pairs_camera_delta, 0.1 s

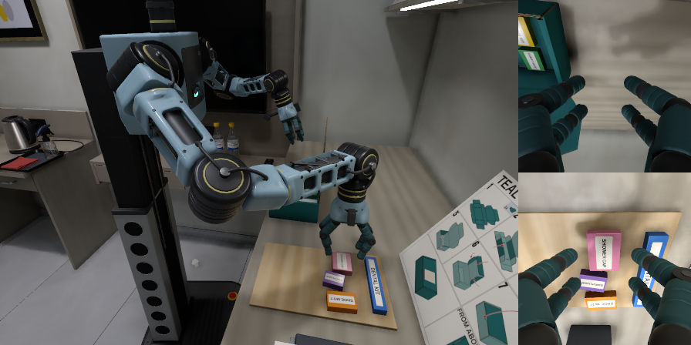R 203 179 669, 0 93 37, 98 7 -19, 55, tips 19 -36 131, 19 36 131, -19 36 131, -19 -36 131. L 145 -138 1076, 39 84 37, 16 -46 88, 40, tips 19 28 131, 19 -28 131, -19 -28 131, -19 28 131. Base. Camera 1389, -2 -89 -46

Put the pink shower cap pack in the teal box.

R: position x=-1 y=+23 z=+11 rotation rx=+0.0 ry=+0.0 rz=-0.2 grip=+1 thumb thumb_x=+0 thumb_y=+0 thumb_z=+0 index index_x=+0 index_y=+1 index_z=+0 middle middle_x=+0 middle_y=+0 middle_z=+0 ring ring_x=+0 ring_y=+0 ring_z=+0 | L: position x=+0 y=+0 z=+0 rotation rx=-0.1 ry=+0.0 rz=+0.1 grip=-1 thumb thumb_x=+0 thumb_y=-1 thumb_z=+0 index index_x=+0 index_y=+1 index_z=+0 middle middle_x=+0 middle_y=+0 middle_z=+0 ring ring_x=+0 ring_y=+0 ring_z=+0 | base forward=+0 left=+0 turn_left=+0.0
